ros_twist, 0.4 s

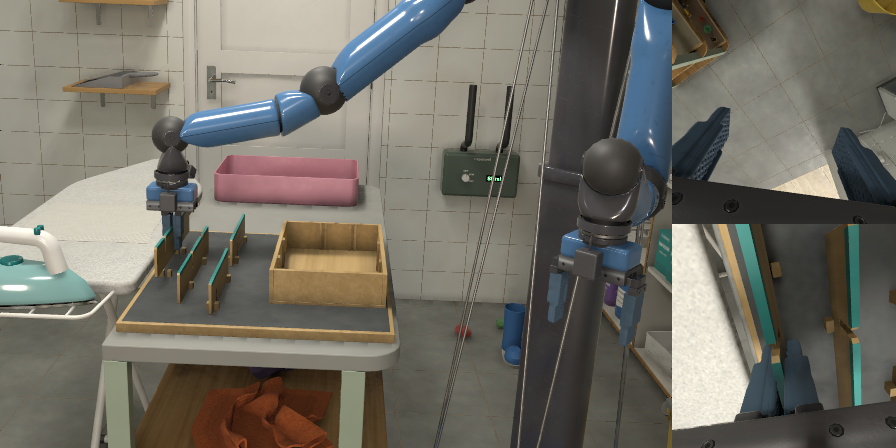R 567 -543 66, 0 0 -100, -66 75 0, 9. L 493 324 148, 0 0 -100, 0 100 0, 94. Base. Camera 1490 741 585, -71 -64 -29, -68 73 4

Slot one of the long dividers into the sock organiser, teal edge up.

right_twist: {linear: {x: 0.001, y: 0.000, z: 0.012}, angular: {x: 0.00, y: 0.00, z: 0.00}}
right_gripper: {position: 0.000}
left_twist: {linear: {x: -0.001, y: 0.000, z: 0.000}, angular: {x: 0.00, y: 0.00, z: 0.00}}
left_gripper: {position: 0.094}
cmd_vel: {linear: {x: 0.000, y: 0.000}, angular: {z: 0.000}}
